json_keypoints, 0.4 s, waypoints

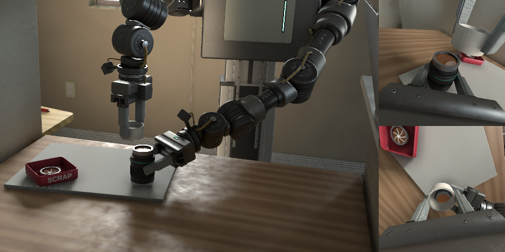R 636 -323 942, 0 0 -100, -92 40 0, 58. L 652 -296 856, 57 -77 -27, -81 -59 0, 57. Camera 1858 -143 1351, -95 -3 -31, -5 100 4
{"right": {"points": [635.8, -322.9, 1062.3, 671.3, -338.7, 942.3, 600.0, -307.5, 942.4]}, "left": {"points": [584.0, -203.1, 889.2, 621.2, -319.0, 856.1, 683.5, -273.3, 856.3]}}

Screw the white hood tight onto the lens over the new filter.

{"right": {"points": [651.3, -296.6, 1052.3, 684.7, -283.1, 932.3, 618.1, -310.1, 932.3]}, "left": {"points": [584.0, -203.2, 889.3, 624.9, -316.2, 856.1, 679.7, -276.0, 856.2]}}
